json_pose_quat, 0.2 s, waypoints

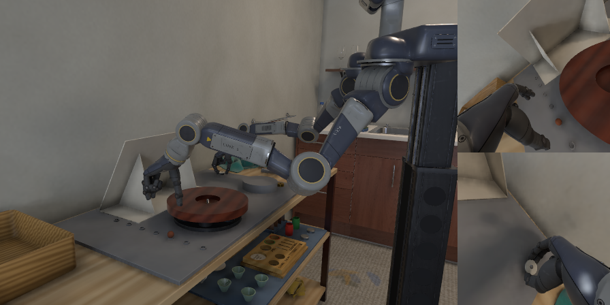R 653 -420 30, 0 0 -100, 100 3 0, 27, tips 15 25 124, 24 67 125, 6 67 125, -10 40 65, -21 39 59. L 642 298 137, 0 0 -100, -95 32 0, 92, tips 15 7 124, 24 -101 126, 6 -101 125, -10 -40 66, -22 -39 60. Base. Camera 269 1132 455, 22 -96 -20, -97 -22 1
{"right": {"position": [0.653, -0.420, 0.030], "rotation": [0.000, -0.697, -0.717, -0.001], "gripper": 0.027, "thumb": [0.015, 0.025, 0.124], "index": [0.024, 0.067, 0.125], "middle": [0.006, 0.067, 0.125], "ring": [-0.010, 0.040, 0.065], "little": [-0.021, 0.039, 0.059]}, "left": {"position": [0.642, 0.298, 0.137], "rotation": [0.002, 0.582, -0.813, -0.001], "gripper": 0.092, "thumb": [0.015, 0.007, 0.124], "index": [0.024, -0.101, 0.126], "middle": [0.006, -0.101, 0.125], "ring": [-0.010, -0.040, 0.066], "little": [-0.022, -0.039, 0.060]}, "base": [0.000, 0.000, 0.000]}

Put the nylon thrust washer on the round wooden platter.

{"right": {"position": [0.653, -0.419, 0.042], "gripper": 0.012, "thumb": [0.015, 0.031, 0.123], "index": [0.023, 0.065, 0.124], "middle": [0.006, 0.063, 0.124], "ring": [-0.010, 0.040, 0.062], "little": [-0.021, 0.039, 0.056]}, "left": {"gripper": 0.093, "index": [0.024, -0.100, 0.126], "ring": [-0.010, -0.041, 0.066], "little": [-0.021, -0.039, 0.059]}}
